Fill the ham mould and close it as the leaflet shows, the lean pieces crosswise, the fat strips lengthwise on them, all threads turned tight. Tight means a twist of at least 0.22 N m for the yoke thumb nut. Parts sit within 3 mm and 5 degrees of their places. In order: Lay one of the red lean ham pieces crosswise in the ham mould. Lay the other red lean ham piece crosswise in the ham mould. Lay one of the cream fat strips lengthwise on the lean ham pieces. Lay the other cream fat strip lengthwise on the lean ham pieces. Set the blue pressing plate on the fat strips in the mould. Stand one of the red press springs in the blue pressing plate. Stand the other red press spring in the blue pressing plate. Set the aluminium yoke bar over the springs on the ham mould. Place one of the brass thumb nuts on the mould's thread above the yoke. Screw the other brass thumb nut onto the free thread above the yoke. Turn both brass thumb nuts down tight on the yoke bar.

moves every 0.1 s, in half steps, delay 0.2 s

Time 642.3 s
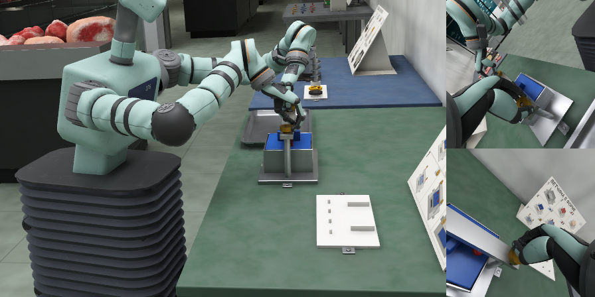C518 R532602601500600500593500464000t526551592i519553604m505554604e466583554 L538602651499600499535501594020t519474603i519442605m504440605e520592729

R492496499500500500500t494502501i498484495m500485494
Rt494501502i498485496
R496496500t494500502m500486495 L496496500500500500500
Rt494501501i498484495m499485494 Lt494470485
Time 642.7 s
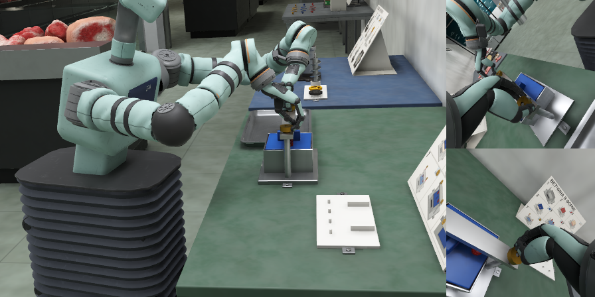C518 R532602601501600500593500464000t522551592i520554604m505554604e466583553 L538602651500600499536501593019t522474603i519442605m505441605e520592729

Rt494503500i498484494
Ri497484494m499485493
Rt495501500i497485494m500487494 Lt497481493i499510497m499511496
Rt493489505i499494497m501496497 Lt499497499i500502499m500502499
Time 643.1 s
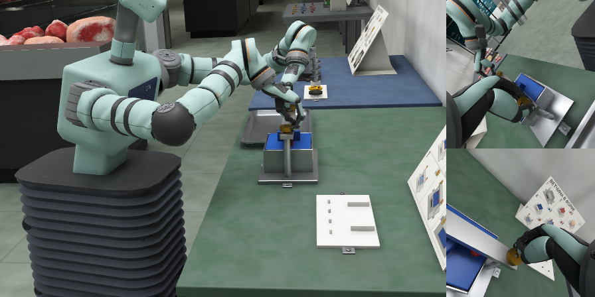C518 R533602601501600500593499464000t522551594i520553605m504552605e466582553 L538602651499600499536501593018t522473603i519443605m506441605e520592729

Rt491471510i501506500m501509500 Lt500501500i500499500m500499500
Rt491464510i501513500m501514500 Lt500501500i500499500m501499500
Rt490461510m501515501 Lt499501500i500499500m500499500
Rt489454508m501508500 Lt499502500i500499500m500498500
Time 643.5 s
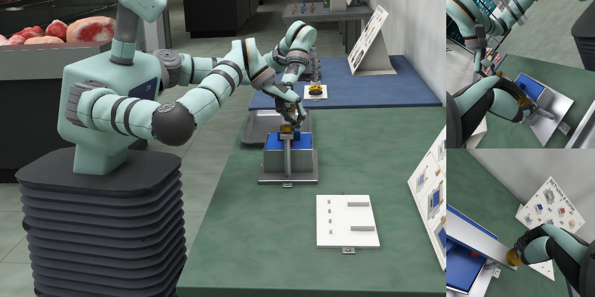C518 R533602601501600500593499464000t521549595i520557605m505556605e466582554 L538602651499600499536501593022t523475603i519440605m505439605e520592729

Rt489452506 Lt496511501i500493500m500493500
Rt490452502 Lt493512501i500491500m500491500
Rt491455499 Lt493509501i501494500m500495500
Rt492458496 Lt494505500i501500500m500501500
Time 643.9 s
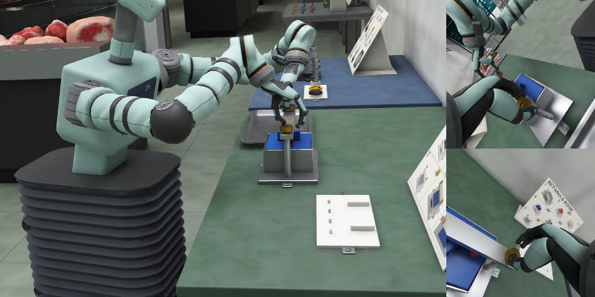C518 R532600601502600500593499463029t515526601i520567605m506567605e466582554 L538602651500600499536501593033t521481604i519436605m505434605e520592729

R496508500t498490499 Lt496502500
Rt504518503
Rt505524504
hold
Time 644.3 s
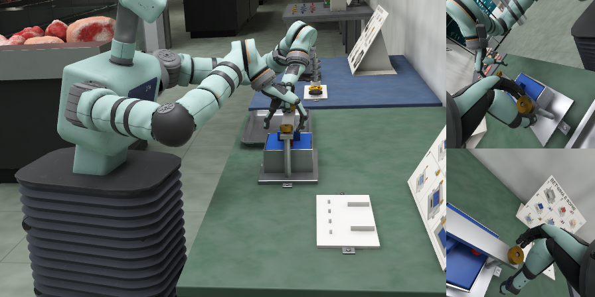C518 R532602601500600500593500464064t508490602i520567605m506567605e466583553 L538602651499600499536501593042t514488604i520433605m505433605e520592729

Rt502508500
hold
hold
Rt500501500
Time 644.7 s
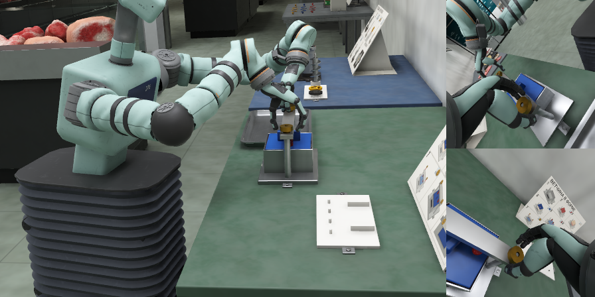C518 R532602601500600500593500464044t512511605i520567605m506567605e466583553 L538602651499600499536501593042t513488604i520434605m505433605e520592729

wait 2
R494480500t500498500i500502500m500502500 L499480502501500498500t499502500i500498500m500498500
R490462498500498500500 L500460504501498498500
R481442493500488500500 L491440512500488500500
R473428486500478500500 L482428521500478500500
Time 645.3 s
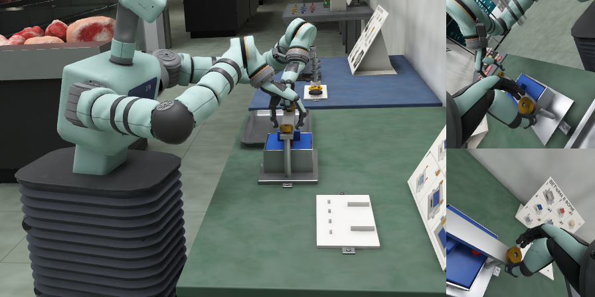C518 R532601601500600500593500464043t513511604i520567605m506568605e466581553 L538601651500600500536500593042t513488604i520433605m505433605e520591729

R470428483500474500500 L476430523500474500500
R471438485500474500500e487490489 L476438523500476500500
R479456488500482500500 L485454518500482500500
R488472491500490500500 L492472510500488500500
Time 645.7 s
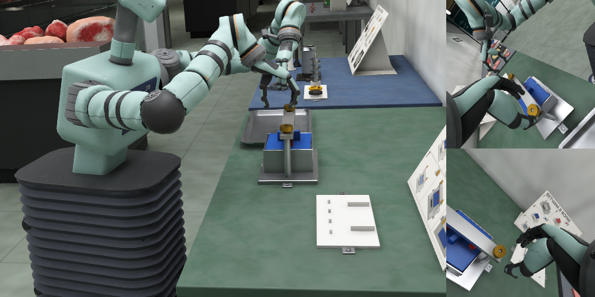C518 R526585598501600500598499480046t513510604i520569605m506569605e462575550 L535585656500600500520500598045t513490604i520432605m505431605e519581734

R495484496500494500500 L494486504
hold
hold
hold
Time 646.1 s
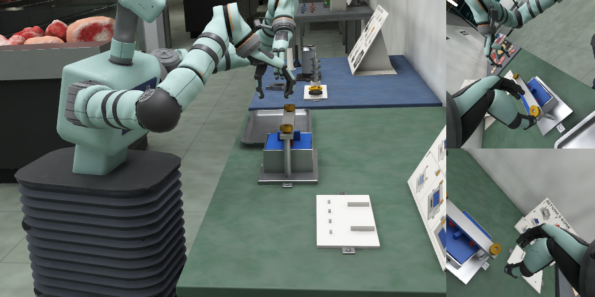C518 R524580596501600500599499488046t513510604i520569605m506569605e460573548 L533580657501600500513500599045t513490604i520432605m505431605e518576737

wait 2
R499502502500494500500t500502500i500498500m500498500 L500502500500494500500t500498500i500502500m500502500
R500506504500488500500t500507500i500497500m499497500 L501506496500486500500t500494500i500503500
R504512506500478500500t500502500i500498500m500498500 L502512494500478500500t500499500i500501500
R506518507500472500500t500507499i500496500m500497500 L505516493500472500500
R508520507500468500500t500498500i500501500m500500501 L506520489500468500500
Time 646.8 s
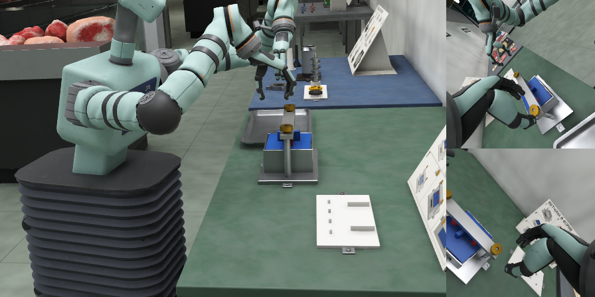C518 R525581597500600500600500492043t513512605i520567605m506567605e460575548 L534581657500600500507500600042t513488604i520433605m505433605e518577738

R508520507500466500500i500501500 L506520489500466500500
R508520507500466500500m500501500e512550515 L505520491500466500500
R507522509500466500500 L505520491500466500500
R507522509500466500500 L505522491500466500500e501510496
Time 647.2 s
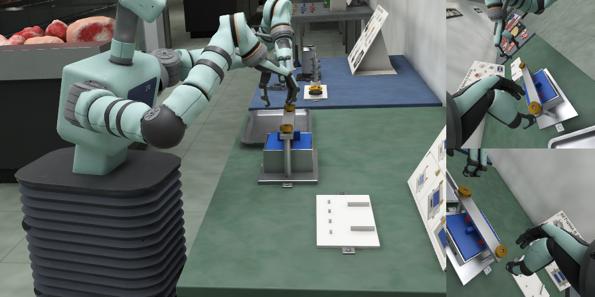C518 R527586598500600500599500517040t513514604i520566605m505566606e462584549 L535586655500600500483500599042t513488604i520433605m505433605e518577740

R510520508500466500500 L506522489500466500500
R510520508500466500500 L506520489500466500500
R508522507500468500500 L505520491500468500500
R504528506500476500500 L503528492500476500500
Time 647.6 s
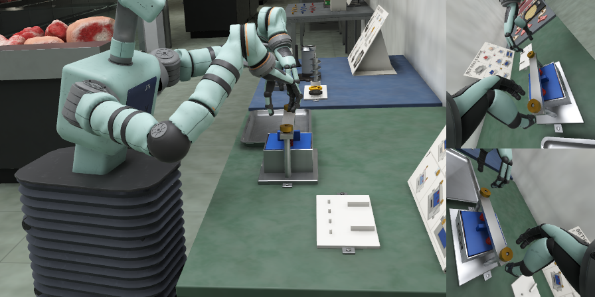C518 R529591600500600500591500542042t513512605i520566605m505567605e464592553 L537592653500600501458499591042t513488604i520433605m505433605e517578740

R502532505500484500500 L500532496500482500500
R499532502500492500500 L499530497
R497524501e499530508 L498526499
R497512501 L497514501
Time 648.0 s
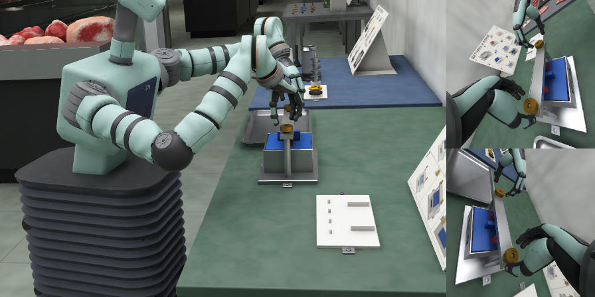C518 R531598601499600500581500559042t513512605i520566605m505567605e465598555 L538598651499600500441499581042t513488604i520433605m505433605e518579739

hold
hold
Rt500503500i500497500m500497500 Lt500498500i500503500m500503500
Rt500509500i500492500m500492500 Lt500492500i500508500m500508500
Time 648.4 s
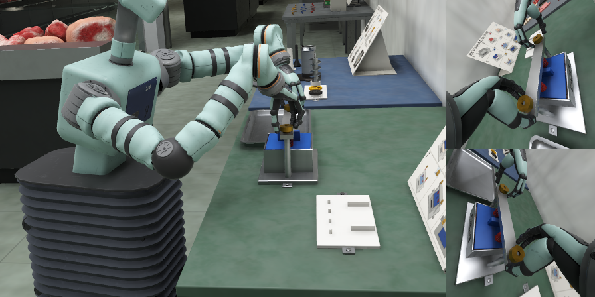C518 R531602601499600500580500560042t513512605i520566605m505567605e464602556 L538602651499600500440499580042t513488604i520433605m505433605e518581740

Rt500512500i500488500m500488500 Lt500488500i500512500m500512500
Rt500511500i500489500m500489500 Lt500489500i500511500m500511500
Rt501509498i499497499m500496498 Lt500499500i499501500m500501499
Rt502523492i498491497m499490495 Lt502487496i498507497m500506496
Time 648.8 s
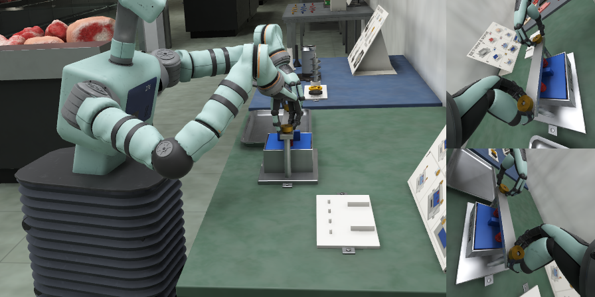C518 R531602601499600500580500560027t513519605i520558606m506559606e464602556 L539602651499600500440499580027t512480604i521440606m505441606e518581740

Rt504535484i497485494m499484492 Lt503473489i498514495m499513493
Rt502528488i498487496m499486494 Lt504467485i498518494m499517492
Rt502526489
Rt502529487i498486495m500485493 Lt504471488i497519494m500517494
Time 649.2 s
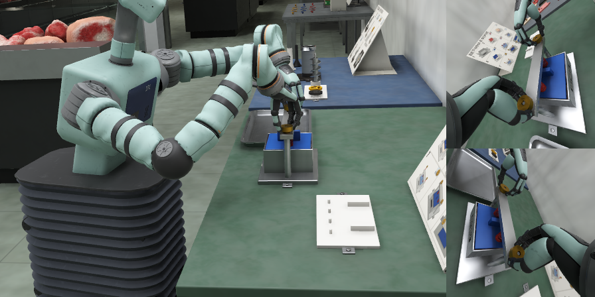C518 R531602601499600500580500560023t514522604i520557605m505559605e464602556 L538602651499600501440499580023t512477604i521441605m505441604e518581740

Rt503533485i498485495m500484493 Lt505468485i497521493m500518493
hold
Rt502533485
hold
R498496499498502499500 L496496499500502500500
R498496499498516499500 L496496499500518500500
R498496499501534498500 L496496500498534499500
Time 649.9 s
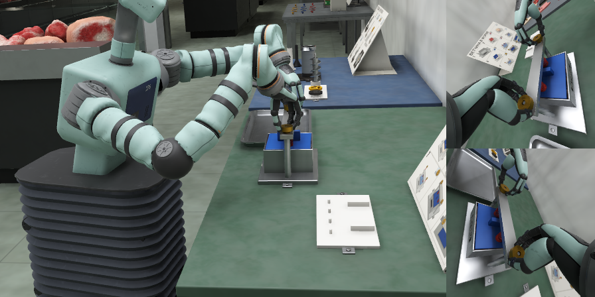C518 R531602601499600500580500559023t514522604i520557605m505558605e464602556 L539602651499600500440499580022t512477604i522441605m504443604e518581740

R499496497501544498500 L496496500498544499500
R499496497500548500500 L494496498500548500500
R500496496500548500500 L492496497500548500500t501468485i496523492m501515494
R500494496500542500500e506486502 L490496498500542500500
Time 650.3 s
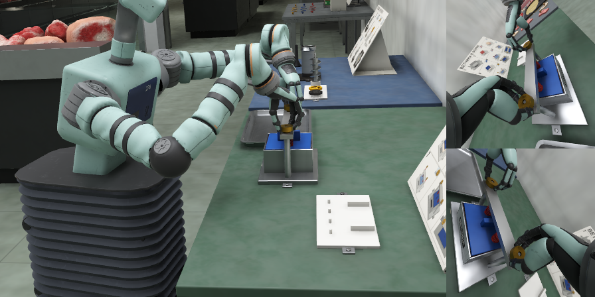C518 R531602602500600500593500537023t509522604i520556605m505559605e463601554 L539602651500600500462500593021t516477604i521440605m504445604e517584740

R500494496498526499500t510533485m499482493 L490496498500526500500t497468485m501513494
L490496498500512500500
R498494493t514533485i498488496 Lt494469485
hold
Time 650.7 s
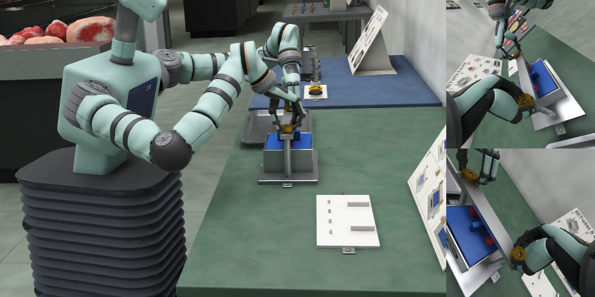C518 R531602602499600500599501515022t505522603i520554604m506559605e464597553 L540602651500600500484500599021t520476604i518439605m504445605e518587739

Lt492469485
Rt514534484m498482492
hold
Lt491469485
R496496499500500500500t515534484i497488495m498481492 L496496499500500500500
hold
R497496497 Lt491468484i500524492
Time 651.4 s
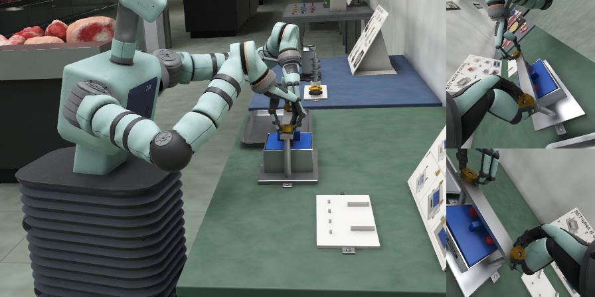C518 R531602602499600500599501515022t507522603i521554604m507560605e464597553 L540602651500600500484500599021t518476604i518439605m504445604e518587738

Lt499472487
Rt499527487i497484495m498476490 Lt513480491m500514494
Rt493514493m499481493 Lt512489496i496523492m500513494
Rt493508497i499485495 Li496523493m499515494
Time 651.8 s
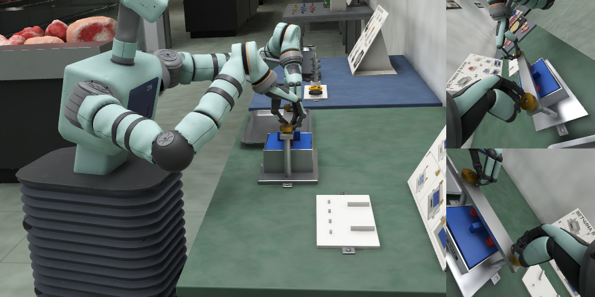C518 R532603603499600500599501516000t525546595i519551603m506556604e464597554 L541603651499600499484501599000t503455594i521442605m505450602e518587738

Rm497483493 Lt510489495i497524492m498516493
Rt495505498i499486495 Lt510490495i499521493m497515493
Rt494493504i499494497m498491496 Lt507502502i499513496m500505497
Rt492475509i500507500m501504500 Lt506521508i499499499m504493500
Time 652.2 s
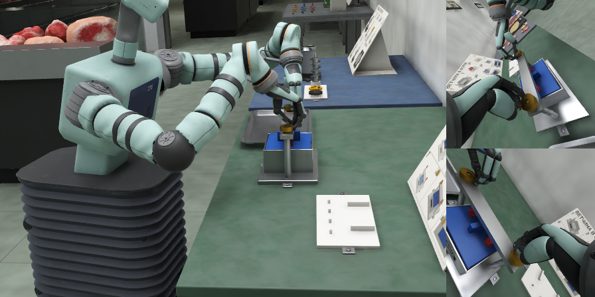C518 R532603602499600500599501516000t524549594i520552605m505555605e464597554 L541602650500600499484501599000t504454596i520444606m502451604e518587738

Rt490464510i501514500m501511500 Lt505532508i500491499m505484500
Rt489460510i500514501m501512500 Lt506537508i500490499m502484501
Rt487456508 Lt508542507i500492499
Rt485462501m500503500 Lt512539504i500497500m501496500
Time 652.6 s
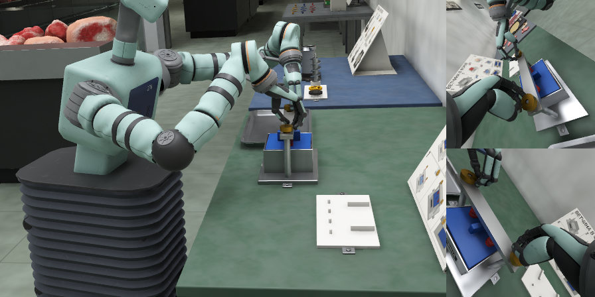C518 R531602603500600500599500515007t525542597i520561605m505562605e464597554 L540601651500600499484501599008t503460597i520437605m504440605e518587738

Rt494491500 Lt507513500
Rt499506500m500499500 Lt502496500i500501500
Rt502511501 Lt499490501i500501500
hold
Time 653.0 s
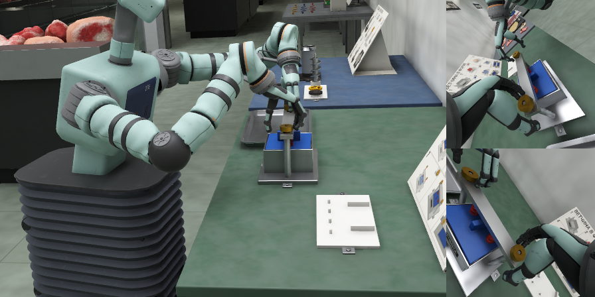C518 R531602601499600500599501515052t510502604i520567605m505568605e463597553 L539603651500600500485500599052t514498604i520432605m506434605e518587738

Lt499496500
R498492499t501499500i500502500m500502500 L496490500t499500500i500498500m500498500
R499476497500502500500 L494476500502502501500
R494454493500500500500t500497500i500503500m500503500 L490456505502500501500t500503500i500497500m500496500
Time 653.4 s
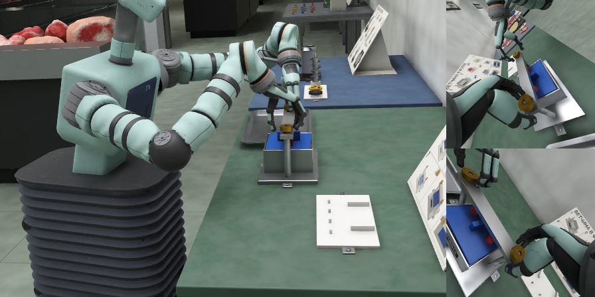C518 R531602602499600500599501515043t512511604i520567605m505567605e464597553 L539602651500600500485500599043t513489604i520433605m506433605e518587738

R480430484501488498500 L481432516500488500500
R468416477501476498500 L474418529500476500500
R463420478500474500500e492464488 L471420532500474500500
R469432480500476500500 L474432529500478500500
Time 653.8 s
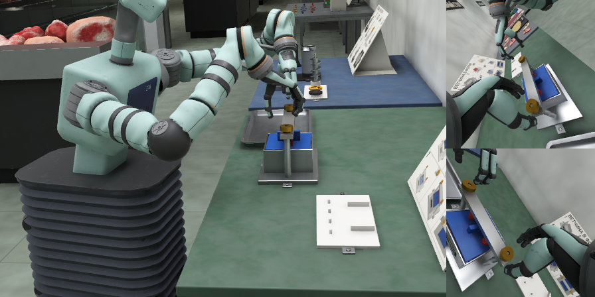C518 R529593600500600500598500518048t513509604i520570605m505570605e464591552 L538593653499600500481500598048t513491604i520430605m506430605e518580739

R480452484500482500500 L483452522500484500500
R487470489499490502500 L491470512500490500500
R493486495 L496484505500494500500
hold
